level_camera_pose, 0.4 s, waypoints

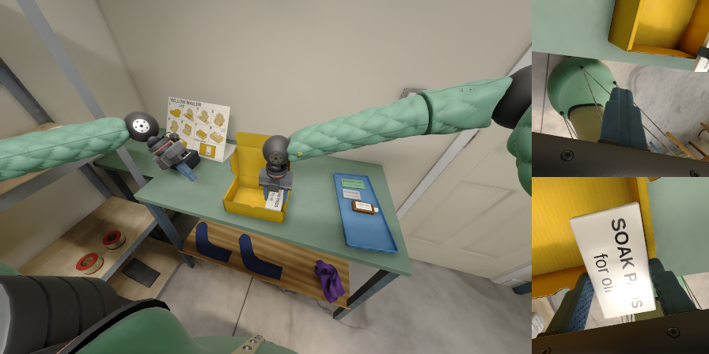R 36 495 436, 1 100 -1, 97 -1 -24, 57. L -257 416 463, 52 84 -13, 82 -54 -20, 0. Base. Head 17 41. Camera 1450, 0 67 75, 100 0 0
R509624359501600499597499476057 L436604366552584487582446480000 B500500500 E500500

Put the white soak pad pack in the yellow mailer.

R483626370500600500597500476054 L436604366552584488582446480000
